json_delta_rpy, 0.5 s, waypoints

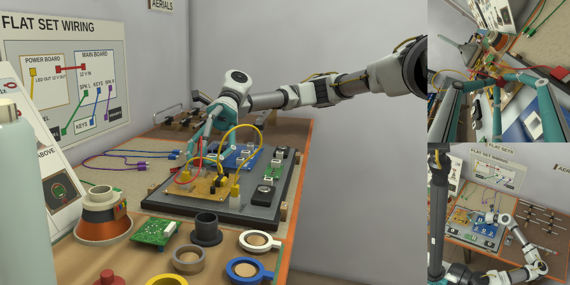R 563 45 803, -3 92 -40, 8 -40 -91, 16, tips 0 -12 201, 21 6 201, -9 0 200. Base. Camera 315 671 1042, 32 -90 -29, -94 -34 1

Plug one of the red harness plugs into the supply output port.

{"arm": {"position": {"x": 0.2, "y": -0.3, "z": -3.5}, "rotation": {"roll": -0.4, "pitch": 0.1, "yaw": -0.1}, "grip": 0.00, "thumb": {"thumb_x": 0.0, "thumb_y": 19.0, "thumb_z": -6.0}, "index": {"index_x": -19.2, "index_y": 4.5, "index_z": -4.8}, "middle": {"middle_x": 17.1, "middle_y": 7.0, "middle_z": -4.0}}, "base": {"forward": 0.0, "left": 0.1, "turn_left": 0.0}}
